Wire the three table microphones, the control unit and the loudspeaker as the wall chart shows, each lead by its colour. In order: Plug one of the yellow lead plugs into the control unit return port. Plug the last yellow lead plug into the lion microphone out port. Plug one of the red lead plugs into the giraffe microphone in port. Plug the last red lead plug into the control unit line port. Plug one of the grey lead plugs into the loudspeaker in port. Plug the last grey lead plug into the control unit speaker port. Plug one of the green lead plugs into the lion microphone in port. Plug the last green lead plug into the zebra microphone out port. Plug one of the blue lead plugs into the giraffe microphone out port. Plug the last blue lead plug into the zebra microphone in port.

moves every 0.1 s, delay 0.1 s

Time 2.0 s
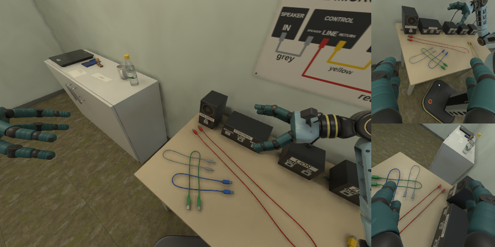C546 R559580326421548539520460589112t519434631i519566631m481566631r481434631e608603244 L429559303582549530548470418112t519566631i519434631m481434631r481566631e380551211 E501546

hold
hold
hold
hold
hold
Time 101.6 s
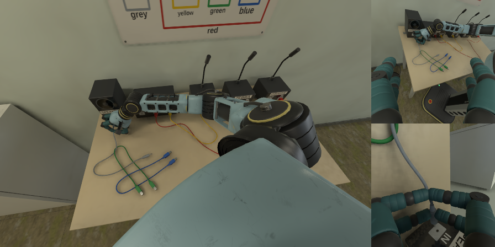C556 R413639338430571489429430499000t518489606i519499606m481509608r481490608e528593334 L401556231535549580593470478112t519566631i519434631m481434631r481566631e432548133 E455556

R498500506
R499500506501500500500
R500500506
R500499506
R500499505
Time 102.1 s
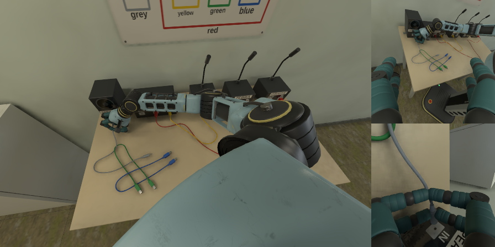C556 R412639340430571490429430498000t518489606i519499606m481509608r481490608e526592334 L401556231535549580593470478112t519566631i519434631m481434631r481566631e432548133 E455556

R500499504
hold
hold
hold
hold
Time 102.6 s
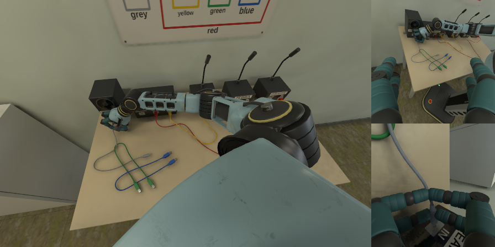C556 R412639342430571490429430498000t518489606i519499606m481509608r481490608e525592334 L401556231535549580593470478112t519566631i519434631m481434631r481566631e432548133 E455556

hold
R501499502
R501499504
R500499506
R500499507
R500499508
